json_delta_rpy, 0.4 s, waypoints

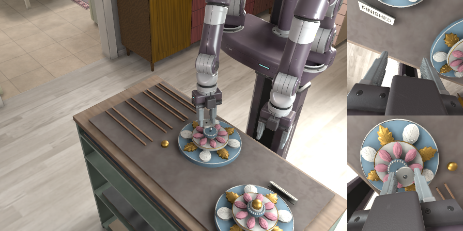R 425 47 1002, 7 13 -99, 90 -43 0, 36. L 361 273 1034, 0 0 -100, 25 -97 0, 67. Base. Camera 1132 648 1834, -51 -56 -66, -74 67 0

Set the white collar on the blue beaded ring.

{"right": {"position": {"x": -18.2, "y": 9.3, "z": -7.5}, "rotation": {"roll": 0.1, "pitch": 0.6, "yaw": 0.1}, "grip": 0.36}, "left": {"position": {"x": 0.8, "y": 0.0, "z": -0.2}}, "base": {"forward": -0.2, "left": 0.1, "turn_left": 0.0}}
